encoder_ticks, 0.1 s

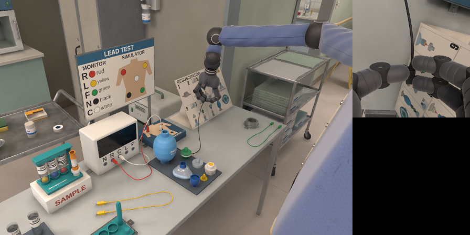R joints 85 52 -92 88 -80 -16 111, 866 -463 199, 18 -13 -97, 95 26 14, 3, tips 0 -14 159, 15 10 160, -15 13 161. Torso joints 809. Base. Camera 31 584 862, 61 -61 -50, -69 -72 2
3017,2634,1003,3047,1137,1869,3310,3,0,-14,159,15,10,160,-15,13,161,809,0,0,2048

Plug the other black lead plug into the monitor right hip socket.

3054,2610,1006,3053,1134,1878,3281,0,0,-2,152,15,1,155,-15,1,155,803,0,0,2048
